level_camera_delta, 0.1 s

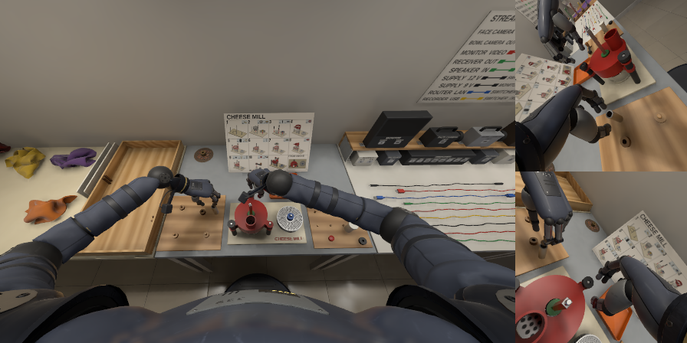R -5 603 342, -1 100 1, -48 -1 88, 35, tips 14 22 124, 24 72 125, 6 72 125, -10 41 60, -22 39 54. L -201 663 318, 0 100 0, -98 0 -18, 29, tips 15 -24 124, 24 -69 125, 7 -69 125, -10 -40 66, -21 -39 60. Base. Head 0 54. Camera 1625, 0 81 58, 100 0 0

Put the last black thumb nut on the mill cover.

R545483485499508500501t500500500i500500500m500500500r500499505l500500503 L501500500500500500501t500500500i500500500m500500500r500500501l501500500 B500500500
